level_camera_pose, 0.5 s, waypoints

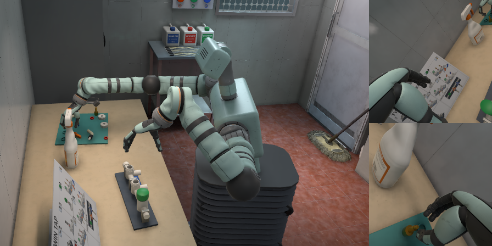R -437 893 1428, 0 100 0, -78 0 -62, 24, tips 12 21 104, 20 57 105, 5 58 105. L -73 644 937, 1 100 0, 100 -1 2, 81, tips 13 10 103, 18 -89 104, 3 -90 105. Base. Camera 973, 4 50 86, 100 -8 0
R391723607500600500422500438024t500500500i500500500m500500500 L482661484501600500600499502081t500500500i500500500m500500500 B500500500

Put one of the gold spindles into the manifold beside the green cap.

R391732607500600500422500438025
